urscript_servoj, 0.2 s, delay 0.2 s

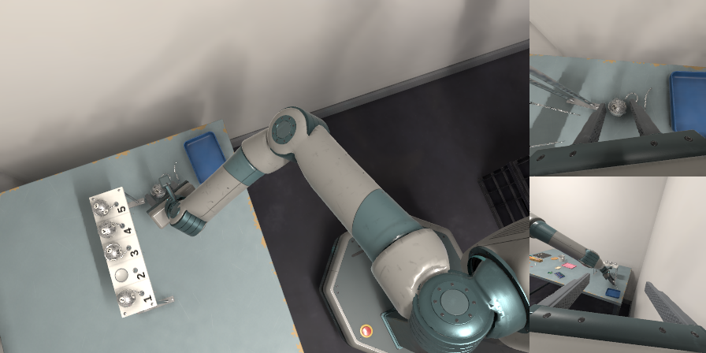R joints 61 21 -29 76 -68 85 -53, 686 -31 524, -14 95 -26, 99 14 -1, 128. L joints 68 3 123 85 -23 -57 -111, 583 631 25, 55 25 -80, 28 -95 -10, 55. Torso joints 885. Camera 232 466 1349, 20 -9 -98, -42 -91 0
servoj([1.0695, 0.3723, -0.5091, 1.3228, -1.1874, 1.4857, -0.9276]) # right
rq_move(0) # right
servoj([1.1838, 0.0478, 2.1551, 1.4748, -0.3983, -0.9969, -1.9333]) # left
rq_move(144) # left
set_torso([0.885])

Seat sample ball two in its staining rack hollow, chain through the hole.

servoj([1.1835, 0.0497, 2.1545, 1.4716, -0.4009, -0.9954, -1.9314]) # left
rq_move(178) # left
